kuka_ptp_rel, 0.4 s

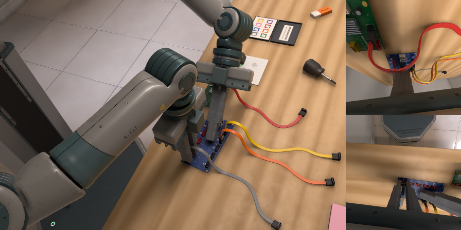R joints 40 23 -65 97 44 -95 76, 523 -92 27, 1 0 -100, 24 97 0, 13. L joints 34 20 -53 75 83 -60 -71, 561 -31 20, -7 -75 -66, 99 -11 1, 0. Torso joints 887. Camera 694 -451 683, -29 55 -79, 95 28 -15

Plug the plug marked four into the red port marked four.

R: PTP_REL {A1 0.50, A2 0.17, A3 0.46, A4 1.22, A5 0.59, A6 -1.32, A7 0.45}
R: GRIP(0.0)
L: PTP_REL {A1 0.00, A2 0.03, A3 -0.01, A4 0.08, A5 -0.02, A6 0.00, A7 0.05}
